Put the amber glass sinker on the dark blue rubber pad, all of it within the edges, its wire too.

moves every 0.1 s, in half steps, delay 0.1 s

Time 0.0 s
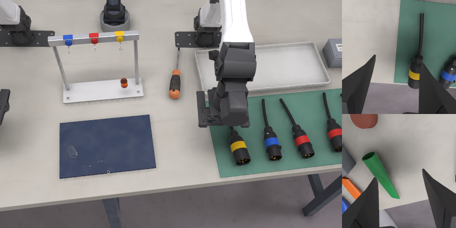C559 R397720381502600502600498503075 L543721386498600501600502505075

hold
L492500504500498502500
L478500510502494508495
L458498519504486516500
L436498525506476524497
L418494529506468532500
L404486529506464538497
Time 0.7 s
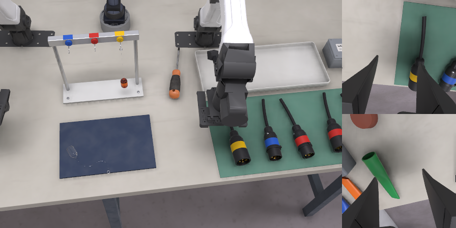C559 R397720381502600502600498503075 L540723388494600503599506509067

L400478527507460540500
L400472525507458542496
L402472525509458540500
L404472525513458540497
L404470525517458540500
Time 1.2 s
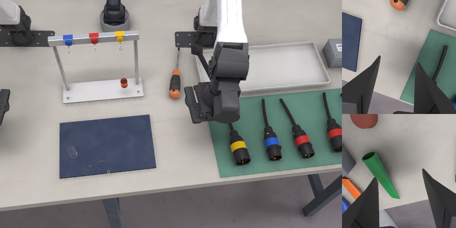C559 R397720381502600502600498503075 L527722394475596507593522529057

L404466523519458540496
L406462521521458540500
L408458523523458540497
L412454521524460538500
L416450523528460538497
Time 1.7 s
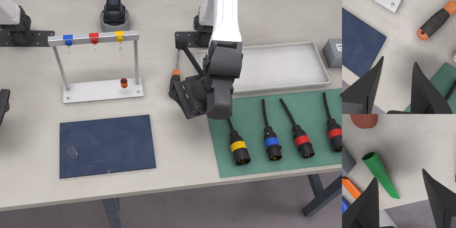C559 R397720381502600502600498503075 L514719398456589512580533551050

L420448523530462538500
L424446523532462538496
L426444525534462536500
L430442523534462536497
L432440521536464536500
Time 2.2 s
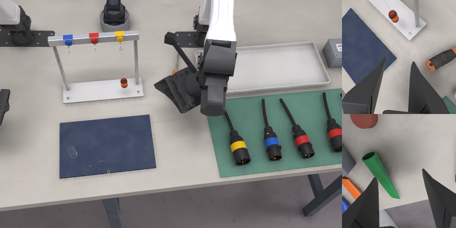C559 R397720381502600502600498503075 L504714402440579517564534569043

L436438521538464535497
L440438519540466535500
L444440519542468533496
L450438519544468533500
L454438517544470533500
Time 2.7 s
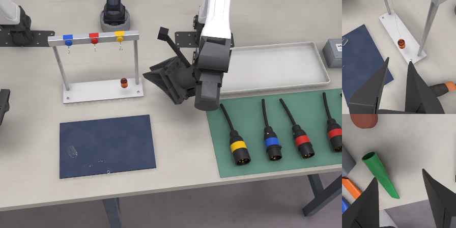C559 R397720381502600502600498503075 L494707406425563521544524587033

L460438515544472531500
L464440510542474531497
L470446506536478528500
L476452504528482524500
L482462502520488518500
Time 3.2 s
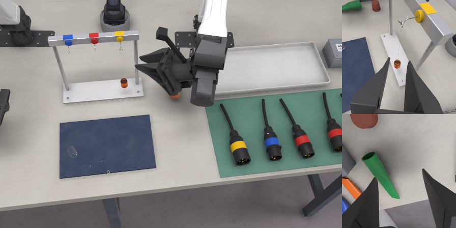C559 R397720381502600502600498503075 L489700409415548523530508595030

hold
L490476502506494510500
hold
hold
hold
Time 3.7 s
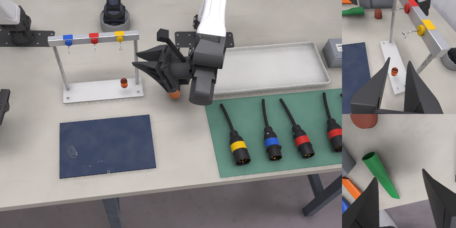C559 R397720381502600502600498503075 L488698408412542522525501597030

L490488510498500506500
L482492514498500504496
L470492520
L460492523498500504497
L454490521
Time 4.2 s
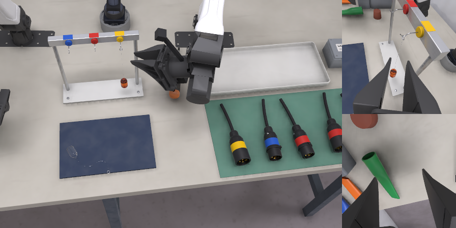C559 R397720381502600502600498503075 L486698410412542523525500597023

L452490517500498506500
L454490513
L458488509
L466486504
L474484502500498506497
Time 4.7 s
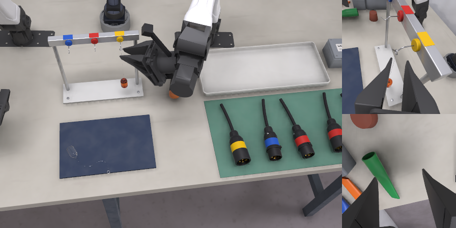C559 R397720381502600502600498503075 L479699414412542524526500596023

L482484500500498506500
hold
hold
hold
hold
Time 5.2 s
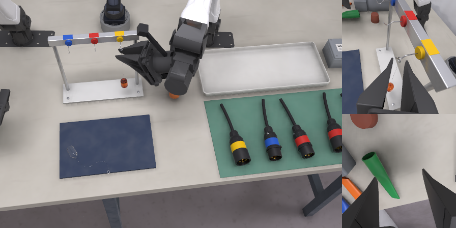C559 R397720381502600502600498503075 L476698413412542523525500597020

hold
L496488508500500506480
hold
hold
hold
hold
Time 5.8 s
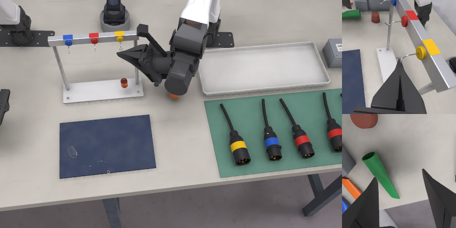C559 R397720381502600502600498503075 L476698413412542522525500597000

L498480508498502506500
L498474506496502504500
L502476498498502504500
L504480488502500502500
L504478482
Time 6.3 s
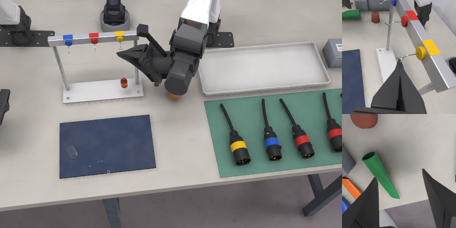C559 R397720381502600502600498503075 L476698413412542522525500597000

L504478480
L504484476
L508486476
L508486476
L508488474500498504500
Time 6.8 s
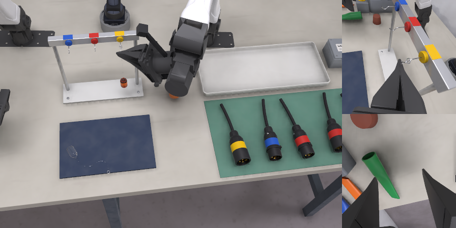C559 R397720381502600502600498503075 L477696410412542523525499597000

L510488464500496504500
L511490452502494506500
L515494434500490506500
L521502418500488506500
L527512402498486506500
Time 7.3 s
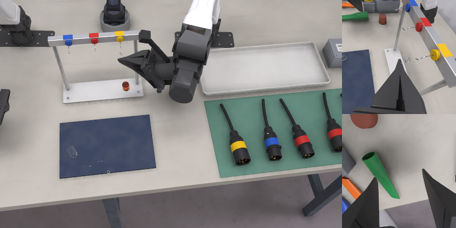C559 R397720381502600502600498503075 L479695402411542519521499598000

L533520388498484508500
L536526376496482508500
L538530367496480508500
L540528367496480508500
L540526369496480508500
